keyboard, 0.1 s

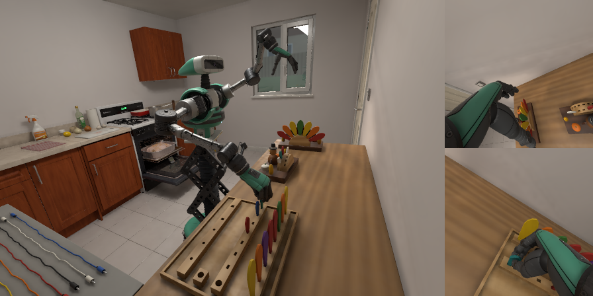R 115 445 676, 9 99 14, 88 -1 -47, 1, tips 15 37 124, 24 53 126, 6 54 125, -10 41 64, -21 39 58. L 340 8 1213, 0 100 0, -97 0 24, 96, tips 15 12 123, 21 -106 124, 4 -106 125, -13 -107 122, -28 -104 102. Base. Camera 1402, -3 33 94, 100 8 0

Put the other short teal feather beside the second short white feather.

R> r4 x1 thumb 0 2 -1 index 0 -2 -1 middle 0 -1 0 ring 0 0 -1 little 1 0 -1
